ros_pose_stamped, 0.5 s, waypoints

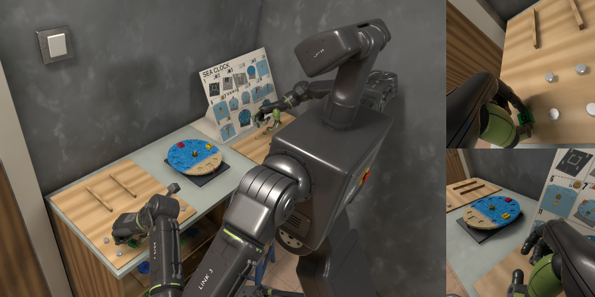R 374 -345 96, -20 61 -77, 91 40 9, 13, tips 17 27 107, 17 67 108, 6 43 74, -10 40 66, -21 39 60. L 373 298 24, 1 -1 -100, -94 -33 -1, 9, tips 15 -28 125, 16 -60 126, 6 -44 71, -10 -40 63, -21 -39 57. Base. Camera -164 679 864, 45 -65 -61, -77 -63 9
right_pose: {position: {x: 0.3742, y: -0.3448, z: 0.0961}, orientation: {x: -0.501, y: -0.795, z: -0.220, w: 0.262}}
right_gripper: {position: 0.0129}
right_thumb: {thumb_x: 0.0169, thumb_y: 0.0271, thumb_z: 0.1065}
right_index: {index_x: 0.0173, index_y: 0.0668, index_z: 0.1080}
right_middle: {middle_x: 0.0065, middle_y: 0.0434, middle_z: 0.0744}
right_ring: {ring_x: -0.0099, ring_y: 0.0401, ring_z: 0.0661}
right_little: {little_x: -0.0215, little_y: 0.0387, little_z: 0.0599}
left_pose: {position: {x: 0.3733, y: 0.2979, z: 0.0243}, orientation: {x: 0.815, y: -0.579, z: 0.005, w: 0.000}}
left_gripper: {position: 0.0088}
left_thumb: {thumb_x: 0.0149, thumb_y: -0.0282, thumb_z: 0.1246}
left_index: {index_x: 0.0155, index_y: -0.0601, index_z: 0.1257}
left_middle: {middle_x: 0.0059, middle_y: -0.0440, middle_z: 0.0714}
left_ring: {ring_x: -0.0097, ring_y: -0.0403, ring_z: 0.0635}
left_little: {little_x: -0.0211, little_y: -0.0393, little_z: 0.0570}
base: {forward: 0.0000, left: 0.0000, turn_left: 0.000}

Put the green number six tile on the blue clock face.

right_gripper: {position: 0.0136}
right_thumb: {thumb_x: 0.0170, thumb_y: 0.0269, thumb_z: 0.1066}
right_index: {index_x: 0.0181, index_y: 0.0665, index_z: 0.1079}
right_middle: {middle_x: 0.0057, middle_y: 0.0438, middle_z: 0.0740}
right_ring: {ring_x: -0.0100, ring_y: 0.0401, ring_z: 0.0659}
right_little: {little_x: -0.0212, little_y: 0.0386, little_z: 0.0600}
left_pose: {position: {x: 0.3782, y: 0.2676, z: 0.0685}, orientation: {x: 0.808, y: -0.589, z: 0.005, w: 0.000}}
left_gripper: {position: 0.0000}
left_thumb: {thumb_x: 0.0160, thumb_y: -0.0441, thumb_z: 0.1206}
left_index: {index_x: 0.0177, index_y: -0.0461, index_z: 0.1218}
left_middle: {middle_x: 0.0059, middle_y: -0.0442, middle_z: 0.0668}
left_ring: {ring_x: -0.0097, ring_y: -0.0403, ring_z: 0.0587}
left_little: {little_x: -0.0208, little_y: -0.0401, little_z: 0.0530}
base: {forward: -0.0001, left: 0.0000, turn_left: 0.000}
